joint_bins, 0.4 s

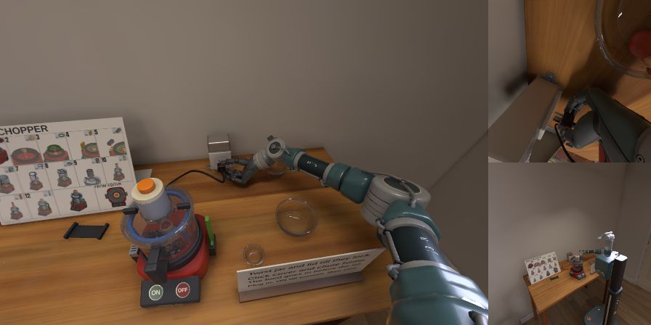R joints 69 37 -81 70 -56 47 -64, 665 -17 58, 27 96 1, -4 2 -100, 26, tips 15 27 124, 24 67 125, 6 68 125, -10 43 56, -22 42 51. Torso joints 685. Base. Camera 137 -16 553, 74 -11 -67, -15 -99 0

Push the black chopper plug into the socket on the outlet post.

128 125 129 122 129 131 125 28 127 129 127 128 127 128 128 127 128 128 128 128 128 128 128 128 128 128 128
